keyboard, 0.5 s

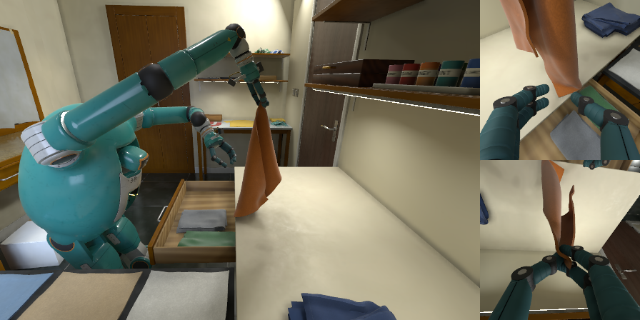R 87 88 806, 45 89 9, -18 -1 98, 0, tips 0 -1 144, 12 7 147, -12 -3 143. L -46 340 865, 58 69 -44, -65 7 -76, 32, tips 0 25 145, 12 -24 146, -12 -25 146. Base. Camera 1347, 0 36 93, 100 -1 0

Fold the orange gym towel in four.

L> d36 r56 w5 k8 q18 l8 x1
